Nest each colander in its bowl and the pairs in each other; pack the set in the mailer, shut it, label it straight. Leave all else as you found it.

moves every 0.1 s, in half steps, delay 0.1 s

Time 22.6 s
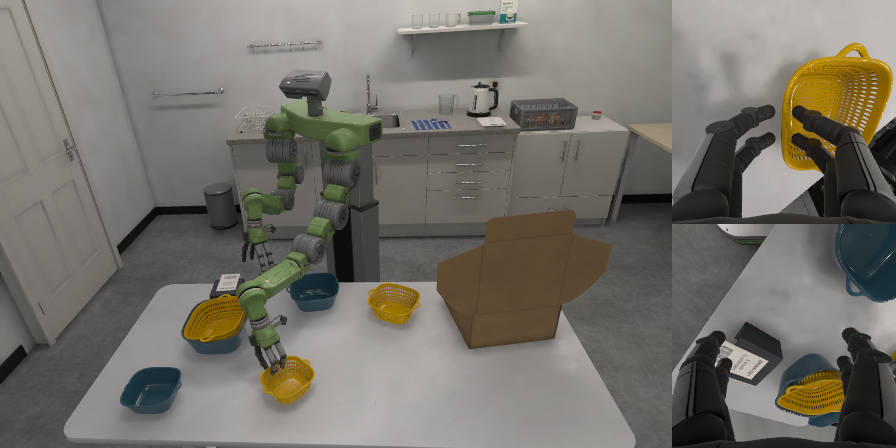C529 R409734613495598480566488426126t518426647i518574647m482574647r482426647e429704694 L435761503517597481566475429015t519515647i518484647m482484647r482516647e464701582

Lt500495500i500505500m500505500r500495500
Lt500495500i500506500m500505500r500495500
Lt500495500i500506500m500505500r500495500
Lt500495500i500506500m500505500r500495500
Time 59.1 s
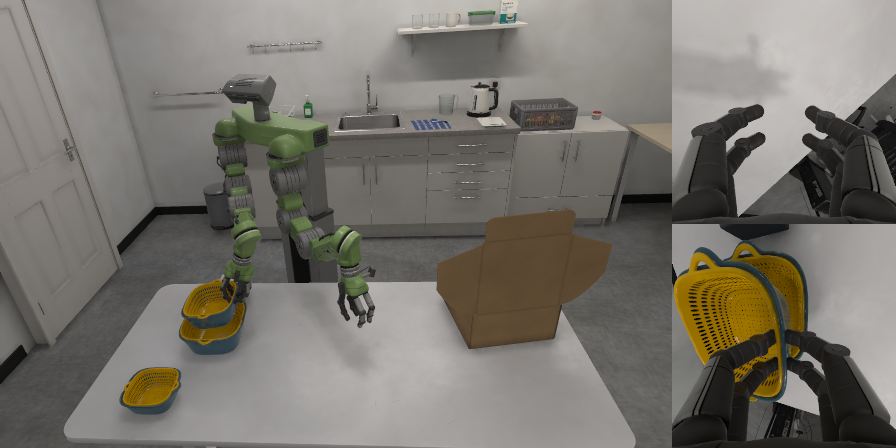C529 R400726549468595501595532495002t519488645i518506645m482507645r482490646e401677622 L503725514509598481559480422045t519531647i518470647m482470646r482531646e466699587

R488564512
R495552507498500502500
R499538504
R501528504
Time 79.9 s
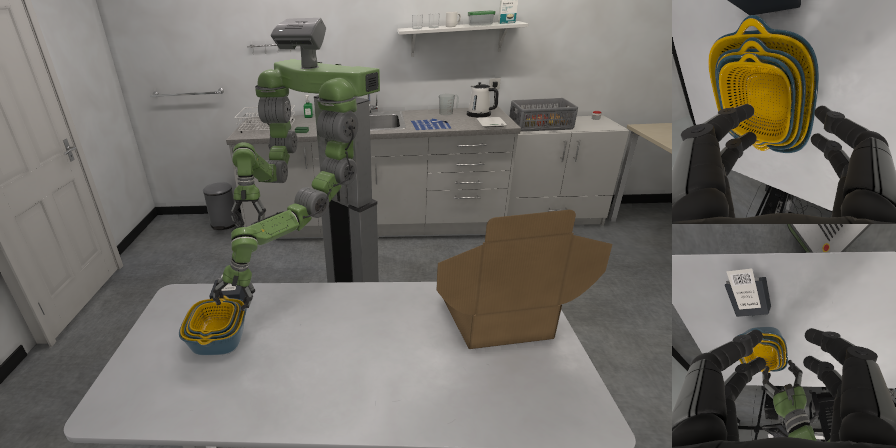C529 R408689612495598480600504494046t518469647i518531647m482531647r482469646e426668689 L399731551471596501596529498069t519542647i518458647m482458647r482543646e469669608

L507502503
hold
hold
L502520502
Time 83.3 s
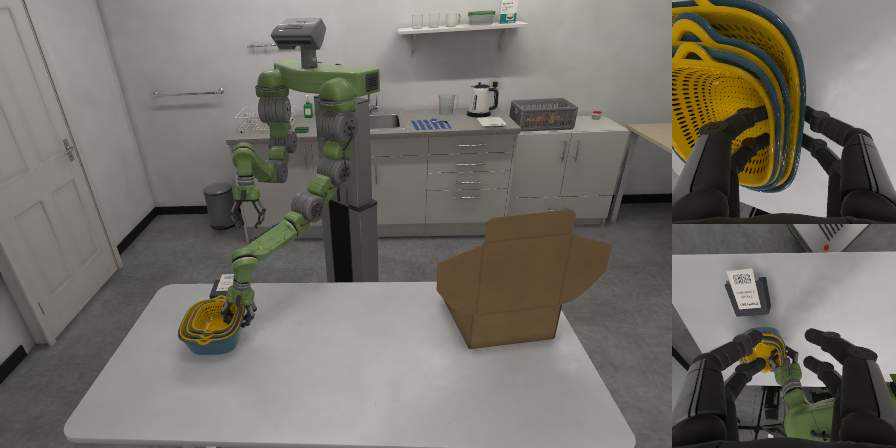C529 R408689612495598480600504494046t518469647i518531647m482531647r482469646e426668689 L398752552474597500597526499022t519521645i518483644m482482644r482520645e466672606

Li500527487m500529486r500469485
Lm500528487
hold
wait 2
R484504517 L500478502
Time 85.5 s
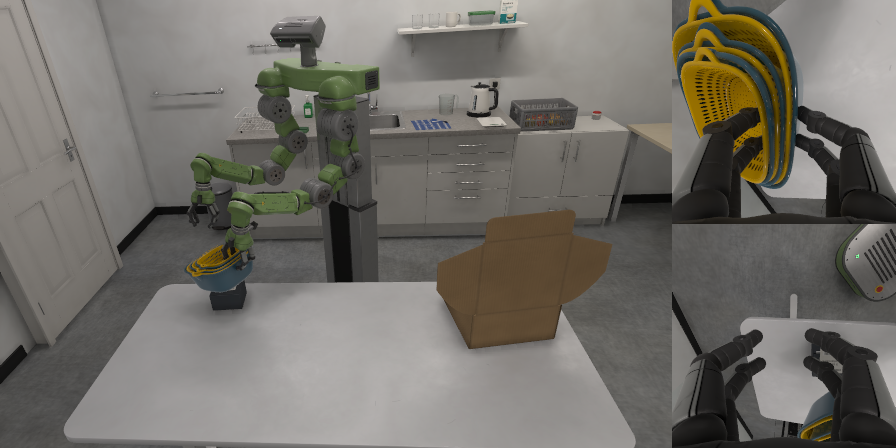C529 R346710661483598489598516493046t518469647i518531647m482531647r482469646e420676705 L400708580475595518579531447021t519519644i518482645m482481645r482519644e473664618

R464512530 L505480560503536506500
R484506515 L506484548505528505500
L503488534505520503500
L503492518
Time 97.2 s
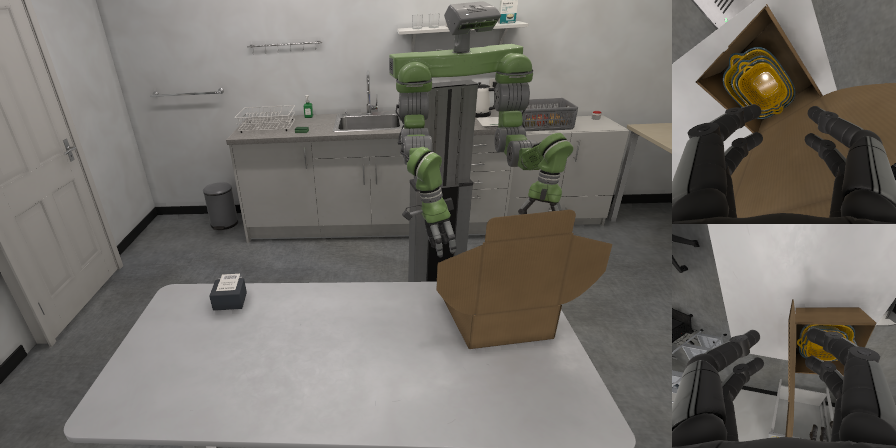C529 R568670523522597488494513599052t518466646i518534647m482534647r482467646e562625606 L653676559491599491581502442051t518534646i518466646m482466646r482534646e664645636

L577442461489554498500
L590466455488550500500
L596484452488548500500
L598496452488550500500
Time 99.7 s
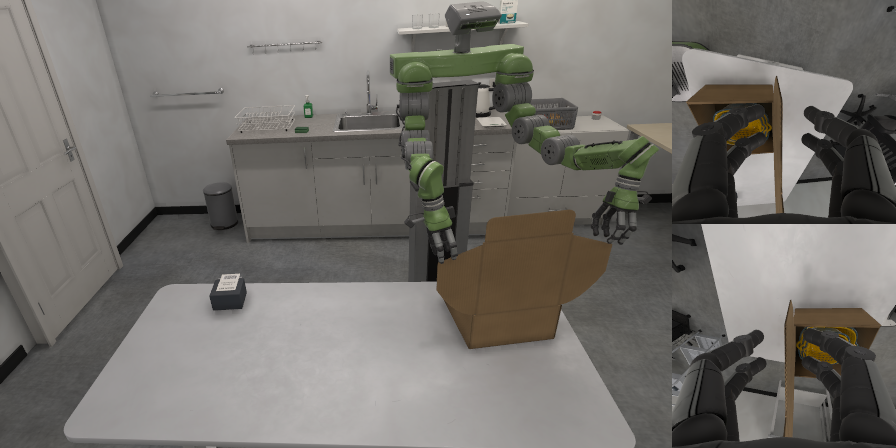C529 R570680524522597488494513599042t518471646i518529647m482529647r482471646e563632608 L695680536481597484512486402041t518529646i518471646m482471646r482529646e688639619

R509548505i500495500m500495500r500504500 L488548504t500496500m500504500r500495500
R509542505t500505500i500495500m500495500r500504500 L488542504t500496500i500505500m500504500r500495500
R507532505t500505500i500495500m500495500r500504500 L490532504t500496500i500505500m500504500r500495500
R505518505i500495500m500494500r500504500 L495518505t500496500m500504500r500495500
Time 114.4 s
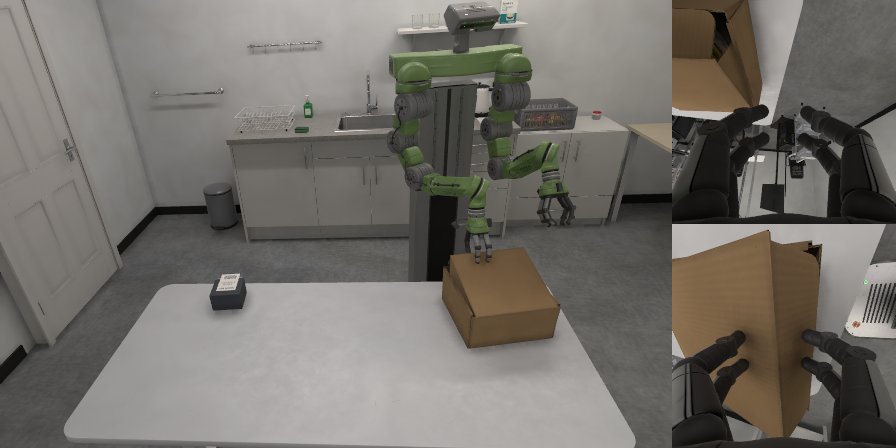C529 R617724591503598479492522597061t519451645i518528645m482528645r482449644e578676669 L686696594505583445599501511035t518525647i518475647m482475646r482525647e669682692

Rt500521500i500497500m500497500r500526501
hold
Rt500503500i500498500m500499500r500507500
hold
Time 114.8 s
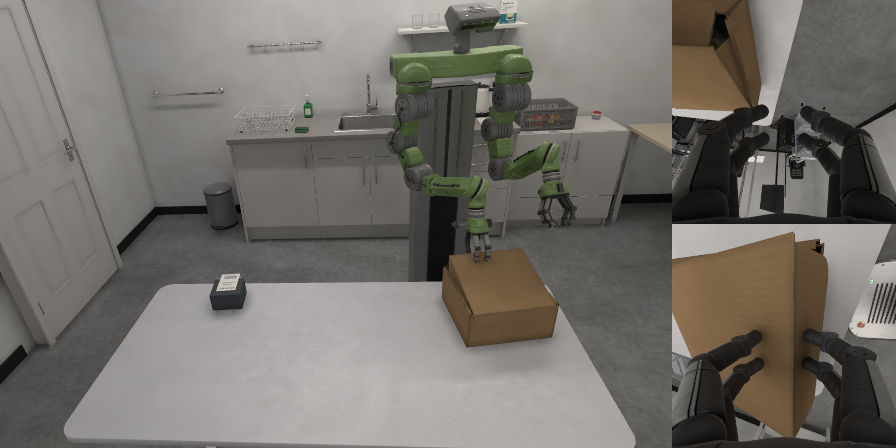C529 R617725591503597474492526596043t519470646i518529646m482529646r482468646e576678672 L687696593505584445599501511035t518525647i518475647m482475646r482525647e669682692

L499500504
Rt500505500i500492499m500492499r500509499
Rt500495501i500506501m500506501r500495501
Rt500494501i500508501m500508501r500492501
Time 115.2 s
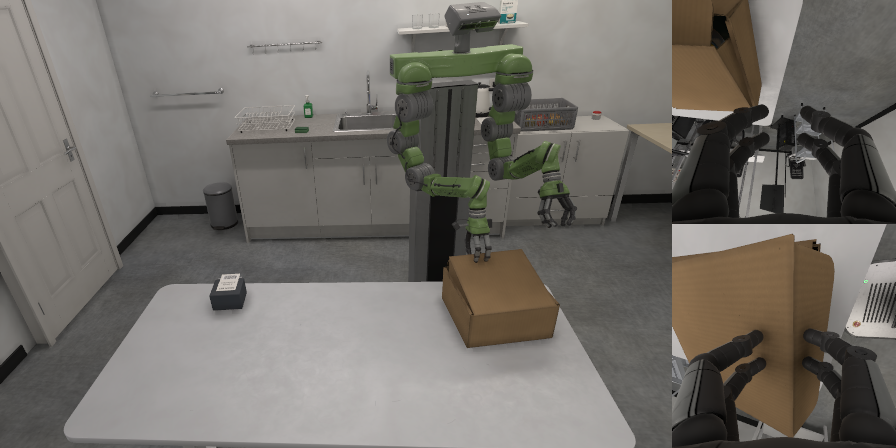C529 R617725591503597477492523597041t519472646i518529646m482529646r482471646e577677671 L687696593505583445599501511035t518525647i518475647m482475646r482525647e669682692

Ri500510501m500510501r500490501
Ri500507500m500507500r500495500
Rr500500499
Rt500499500
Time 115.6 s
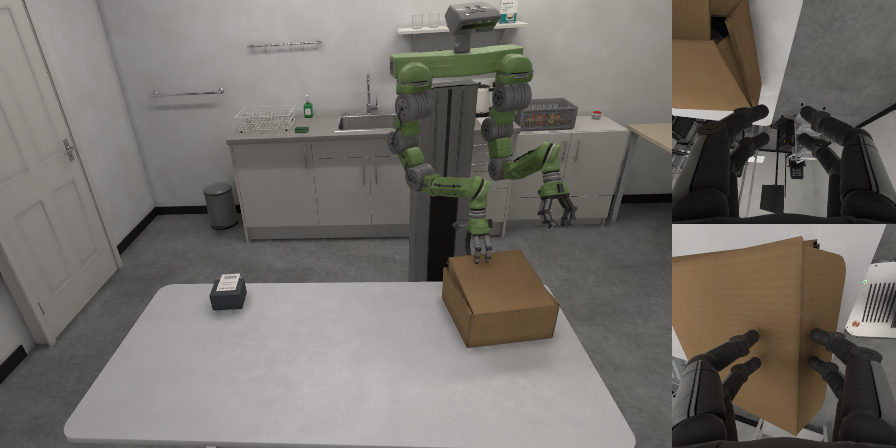C529 R617725590503597477492523597057t519465647i518538647m482538647r482463647e577677670 L687696592505584445599501511035t518525647i518475647m482475646r482525647e669682692

Rm500499500r500501500
Ri500497500m500497500
Ri500496500
Rm500497500
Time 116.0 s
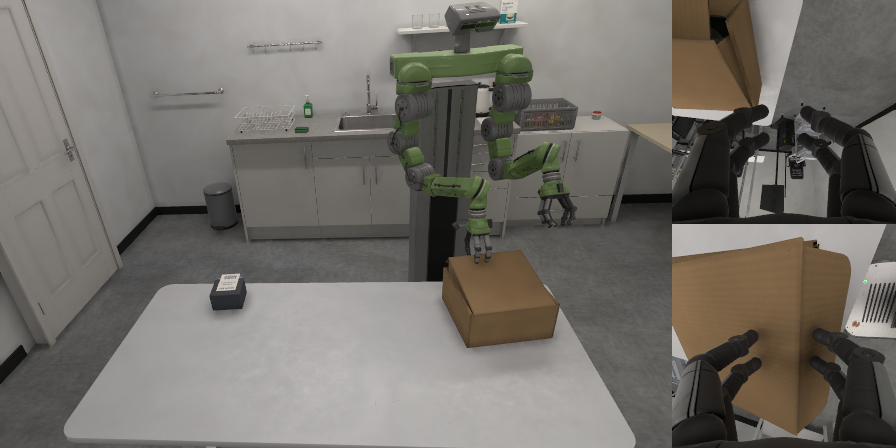C529 R617725590503597477492523597059t519464647i518539647m482539647r482464647e577677670 L687696593505584445599501511035t518525647i518475647m482475646r482525647e669682692

Rm500497500
Ri500496500m500497500
Rm500496500
Ri500496499
R498494500i500495499m500496500
R496482503500500500500
R495470505502500502500m500497500
R495462507i500501501m500501500
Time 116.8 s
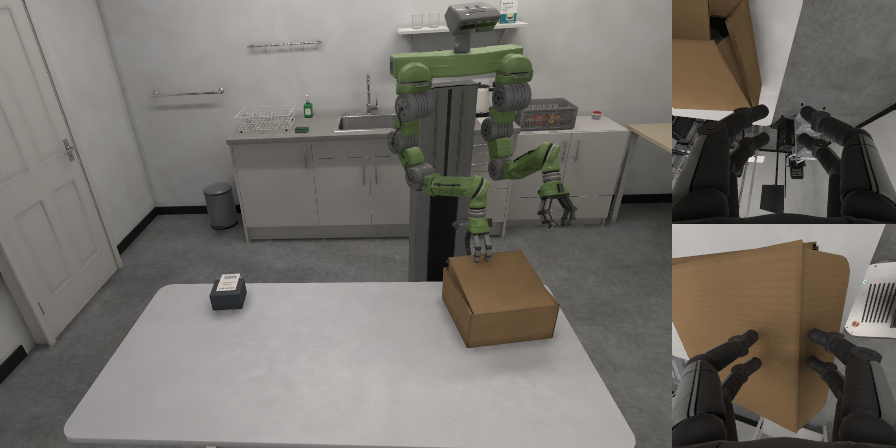C529 R617723590503597477491523597054t519464647i518534646m482535647r482464647e577676670 L687696593505584445599501511035t518525647i518475647m482475646r482525647e669682692

R495458507502500502500
R496456503
R497454496504500499500i500501500
R499454492
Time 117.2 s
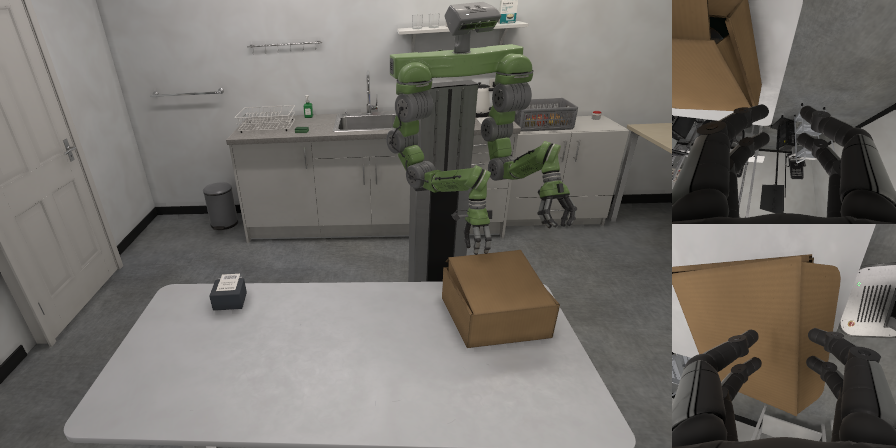C529 R616715591502598479491521597055t519464647i518535647m482535647r482464647e578674669 L687696593505584445599501511035t518525647i518475647m482475646r482525647e669682692

R500452488
R500452486502500502500
R502452486
R502454486502500500500
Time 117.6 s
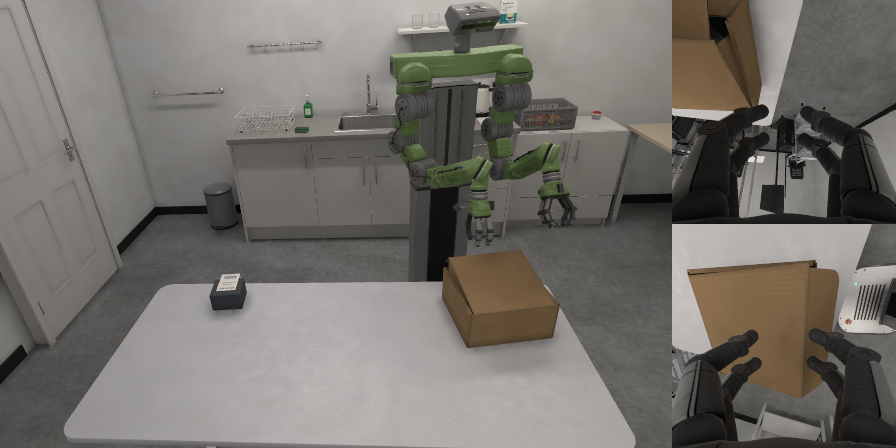C529 R616705588502598481491519598056t519464647i518536647m482536647r482464647e580669664 L687696593505584445599501511035t518525647i518475647m482475646r482525647e669682692

R501456484502500500500
R499462484
R500468488
R499482494502500500500
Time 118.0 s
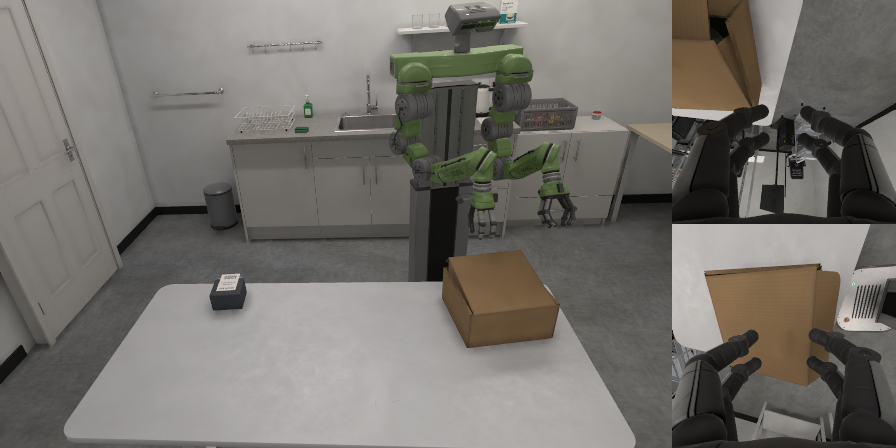C529 R616695584502598482491518598056t519464647i518536647m482536647r482464647e583663658 L687696593505584445599501511035t518525647i518475647m482475646r482525647e669682692

hold
hold
hold
hold
hold
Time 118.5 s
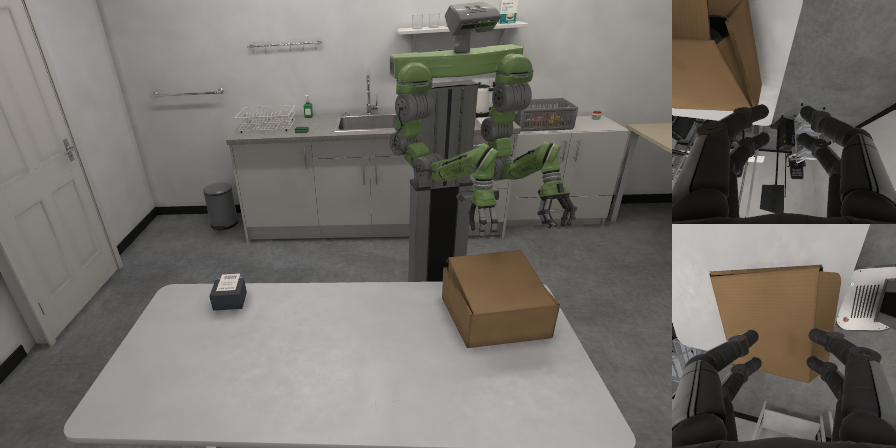C529 R616693584502599483491517598056t519464647i518536647m482536647r482464647e583662658 L687696593505584445599501511035t518525647i518475647m482475646r482525647e669682692

hold
R498500500
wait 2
R499502504498500500500
R498520512492500499500
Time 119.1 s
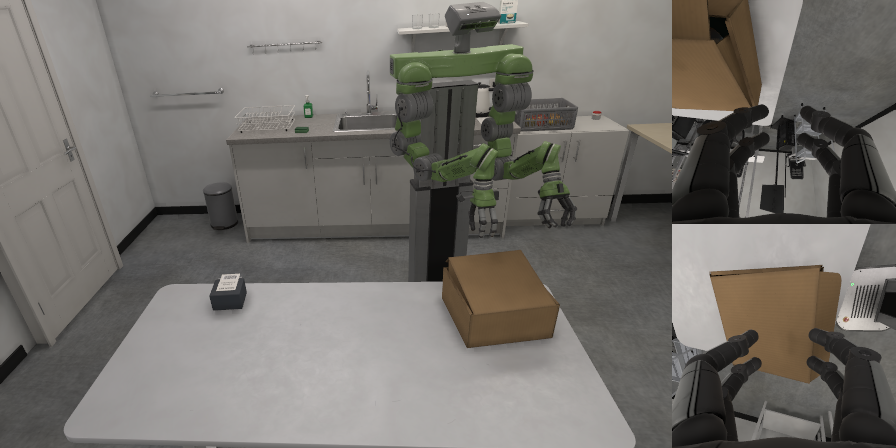C529 R616694583502599483491517598056t519464647i518536647m482536647r482464647e583662658 L687696593505584445599501511035t518525647i518475647m482475646r482525647e669682692

R496540523484500499500
R495562535477500498500
R494576541473500498500
R495580543469500499500
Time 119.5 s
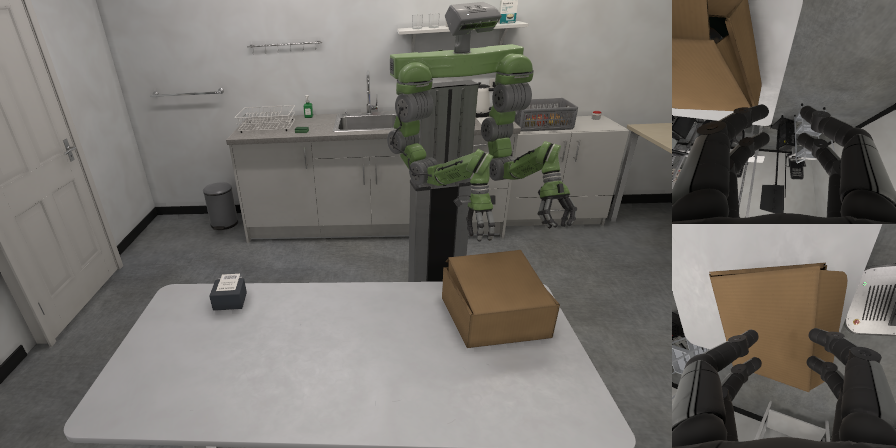C529 R616702587503596473491528596056t519464647i518536647m482536647r482464647e579670667 L687696593505584445599501511035t518525647i518475647m482475646r482525647e669682692

R495580543469500497500
R494578541471500496500
R495572533473500496500
R498554511479498497500
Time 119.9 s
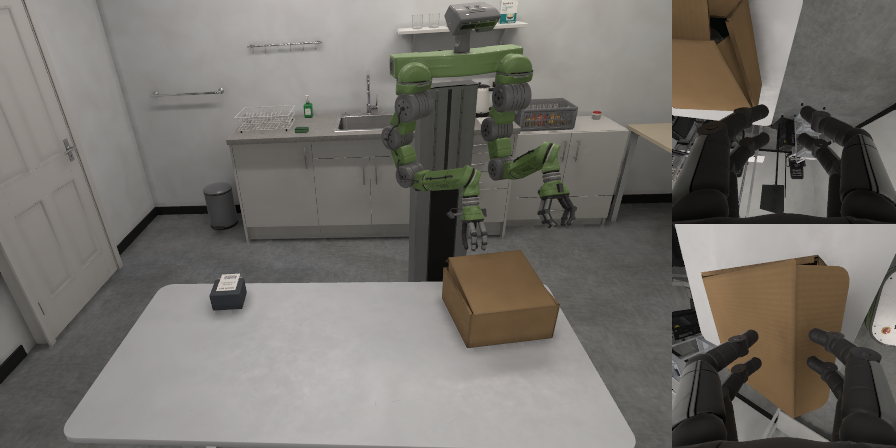C529 R615719596504588453492548588056t519464647i518536647m482536647r482464647e567680686 L687696593505584445599501511035t518525647i518475647m482475646r482525647e669682692

R500538490484498499500
R501526482486500498500
R501516482486500498500
R501500484
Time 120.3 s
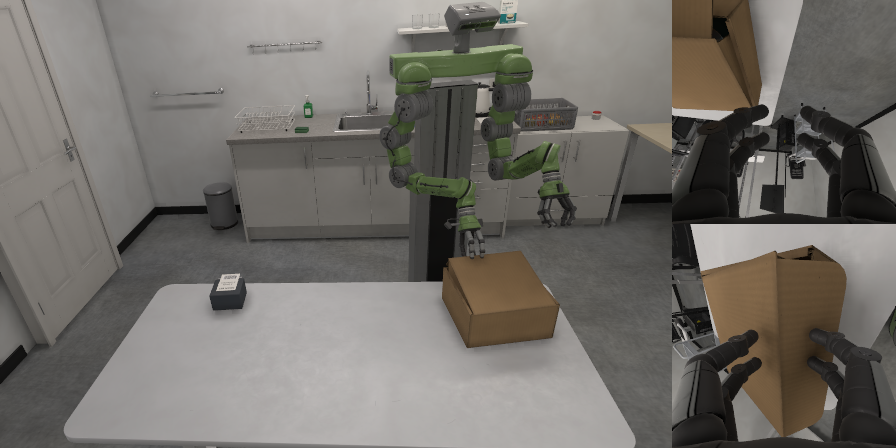C529 R615729595505580440493560580057t519464647i518537647m482537647r482464647e562683691 L687696593505584445599501511035t518525647i518475647m482475646r482525647e669682692

R502488488
R500480490502500500500
R499478492504500501500i500498500m500498500
R500476490506500501500
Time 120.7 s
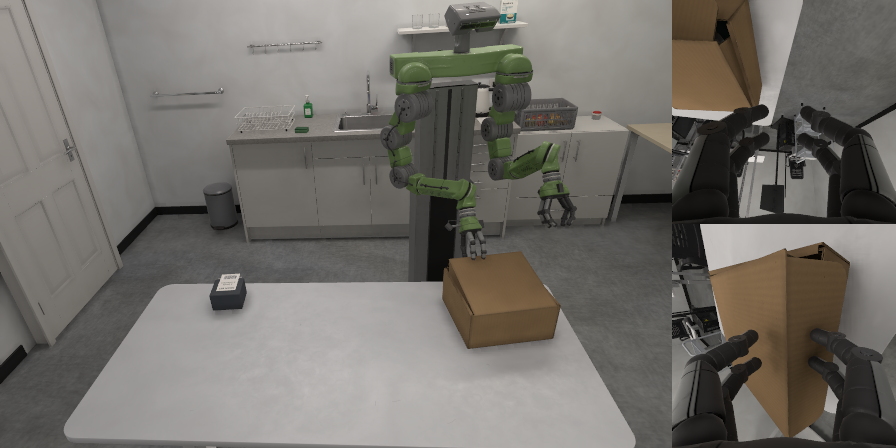C529 R615727592506579439493561579057t519464647i518537647m482537647r482464647e563683690 L687696593505584445599501511035t518525647i518475647m482475646r482525647e669682692

R502474488508500501500i500497500
R500474488510500500500m500497500
R500472488510500500500i500497499
R500474486511500502500i500497499m500498499
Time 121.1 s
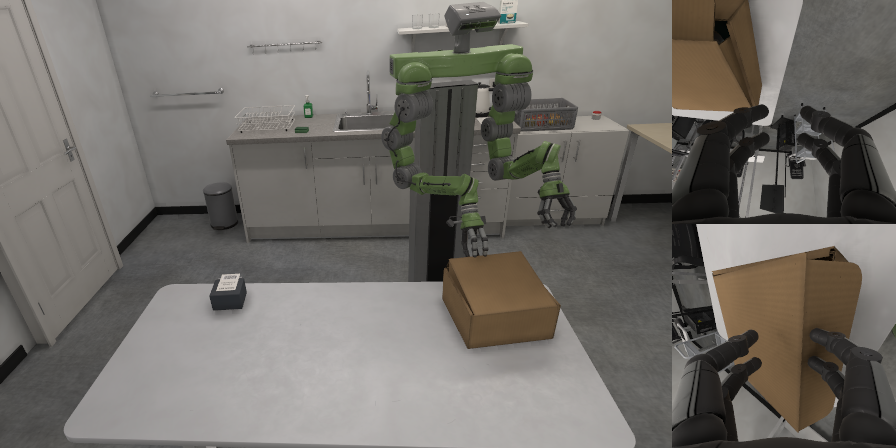C529 R615721590506583445492555583056t519464647i518536647m482536647r482464647e568682685 L687696593505584445599501511035t518525647i518475647m482475646r482525647e669682692

R500476486511500502500i500499500
R502476488510500500500i500501500m500501500
R502476488510500500500
hold
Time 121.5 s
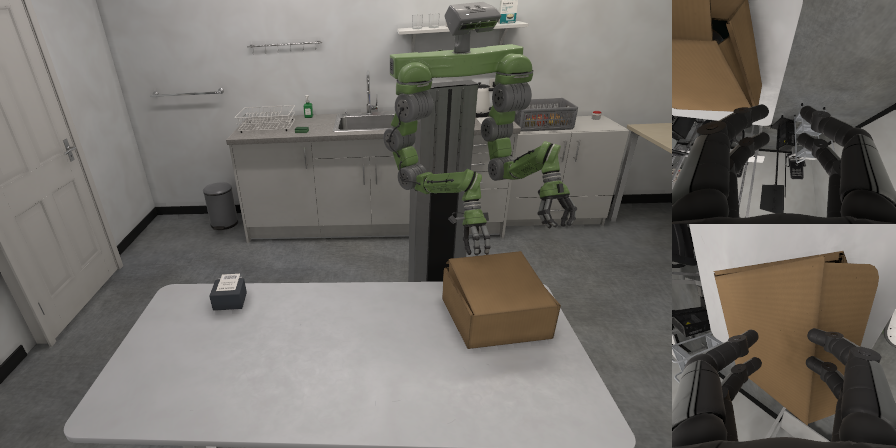C529 R615717587505587451492550586054t519464647i518535646m482535646r482464647e571680681 L687696593505584445599501511035t518525647i518475647m482475646r482525647e669682692

R500494500i500501500
hold
hold
R497502519494498499500t500497500i500503500m500503500r500498500 L493508509492500499500t500503500i500497500m500497500r500503500
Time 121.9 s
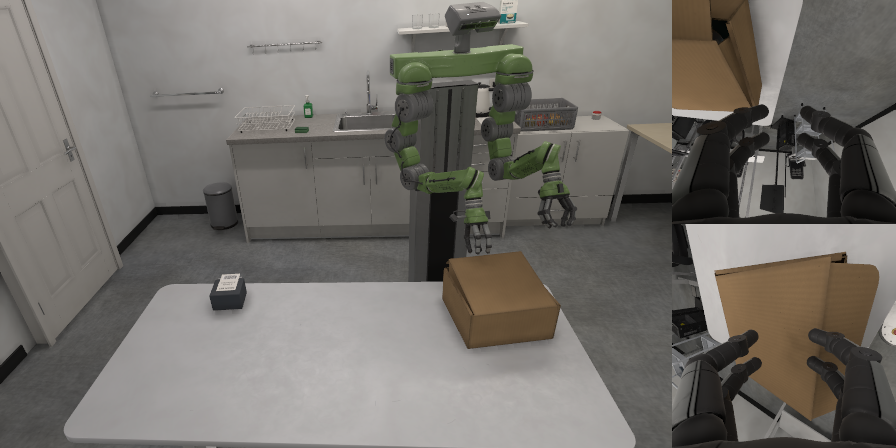C529 R616715586505588453492547588055t519464647i518535646m482536647r482464647e573680678 L687696593505584445599501511035t518525647i518475647m482475646r482525647e669682692

R498506537486496498500t500492500i500509500m500509500r500492500 L486520514484502499500t500508500i500491500m500491500r500508500
R497508557477492498500t500487500i500514500m500514500r500487500 L479528522477502496500t500508500r500508500
R495508572471490496500t500483500i500517500m500517500r500483500 L476532526473502494500
R494516574467488495500t500485500i500515500m500515500r500484500 L476534526471502495500
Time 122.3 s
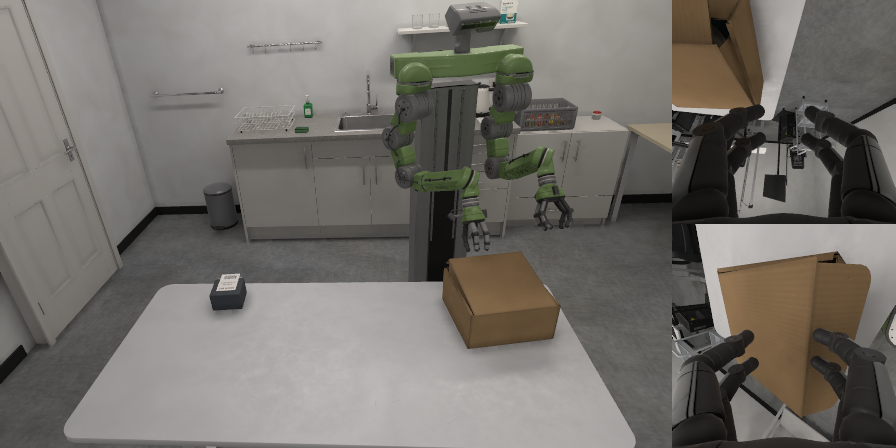C529 R615716592507583445489555583070t519457647i518543646m482543647r482458647e566681687 L684700594506578437600501510047t518532647i518469647m482469646r482531647e667684703

R494522566465488493500i500510500 L475534524471504496500
R495530547464488492500 L481528519475504498500
R497536531466488491500 L488522512481502497500
R497542519466488491500 L493512505
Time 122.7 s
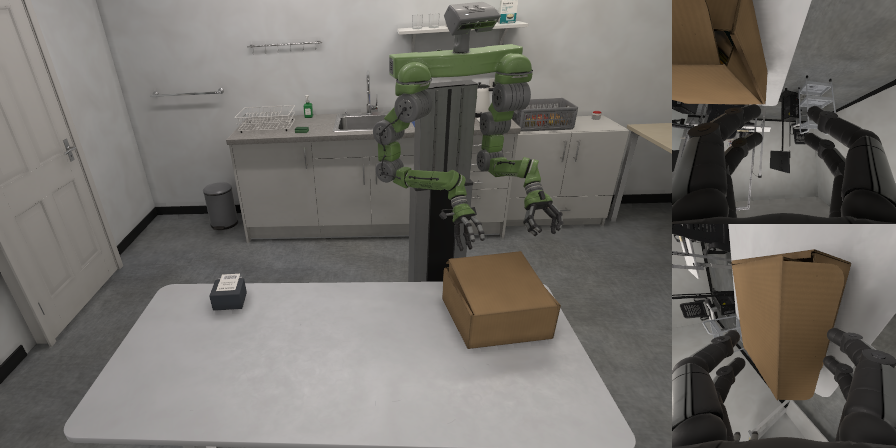C529 R614720606515566427486575565099t519442647i518557647m482557647r482442647e547679702 L679707599506564423600499508052t518534647i518466647m482466646r482534647e664682722

R499546516466488491500 L498504500496500501500
R499544516468488489500
R500540512470488491500
R502532500479490493500
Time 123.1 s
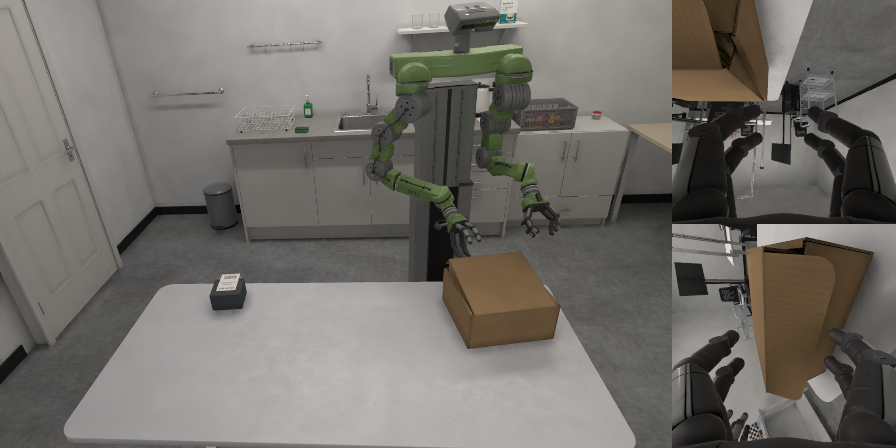C529 R614728609526545415487589543099t519442647i518557647m482557647r482442647e537678704 L678708600507560420600499507052t518534647i518466647m482466646r482534647e664681725

R503524483487494494500
R505516465493498497500
R505506455
R504492459
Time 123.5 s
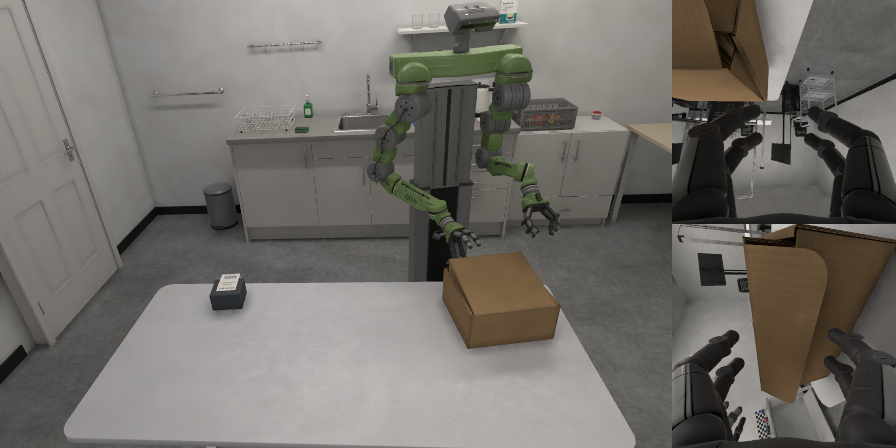C529 R615734606532534412488594532099t519442647i518557647m482557647r482442647e541681706 L678708600507560420600499507052t518534647i518466647m482466646r482534647e664681725

R502480471
R500470486
R499464496
R498464498
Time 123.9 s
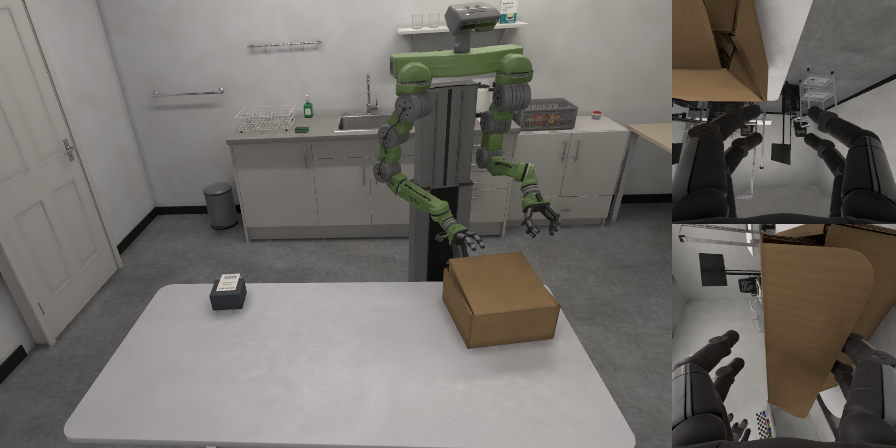C529 R616729599532534412488594532099t519442647i518558647m482557647r482442647e546681708 L679708600507560420600499507052t518534647i518466647m482466646r482534647e664681725

R500460498
R501456496
R501450496502498500500
R501446494
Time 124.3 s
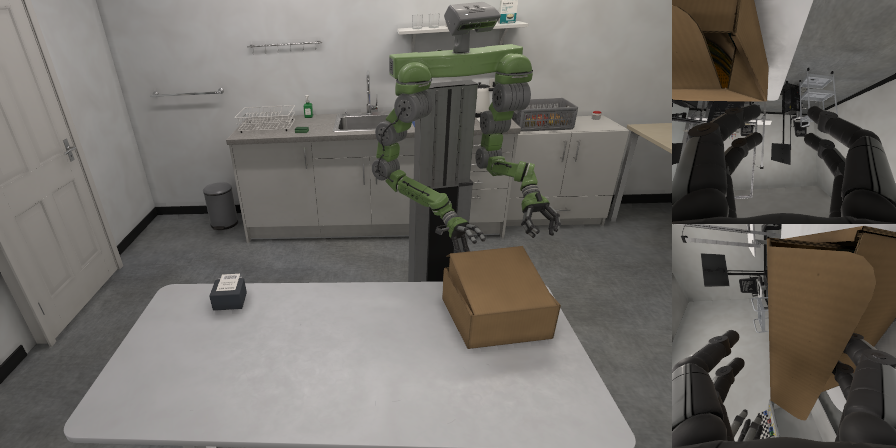C529 R615722599532534412488594532100t519442647i518558647m482557647r482442647e546679709 L678708600507560420600499507052t518534647i518466647m482466646r482534647e664681725

R501446494502500502500
R500448490
R502448488502500502500
R504446485502500502500
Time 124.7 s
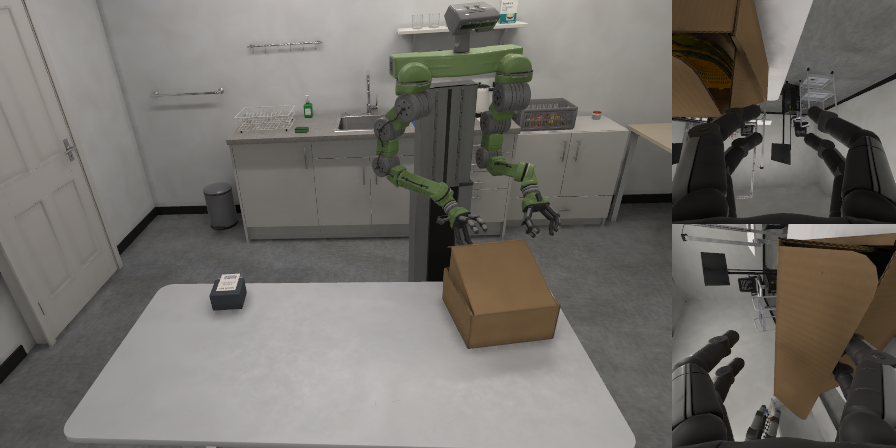C529 R616711597532536413487593534100t519442647i518558647m482557647r482442647e546676710 L678708600507560420600499507052t518534647i518466647m482466646r482534647e664681725

R501448484504500501500
R501450482504500501500
R503450481504500501500
R503450479504500501500
